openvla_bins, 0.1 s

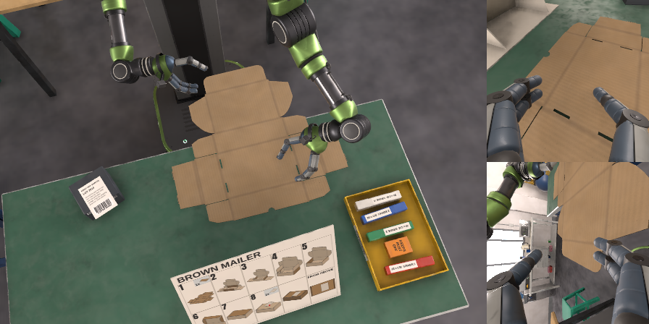R -149 -275 1533, 92 25 30, -39 56 73, 79, tips 0 -49 146, 12 47 147, -12 47 147. L 148 13 1452, -59 71 39, -59 -70 40, 78, tips 0 48 146, 12 -47 147, -12 -47 147. Base. Camera 2210, -4 -37 -93

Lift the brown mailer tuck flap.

128 128 140 132 121 122 160 128 128 128 128 128 128 128 128 128 128 128 128 128 128 128 158 128 128 128 128 128 128 128 128 128 128 128 128
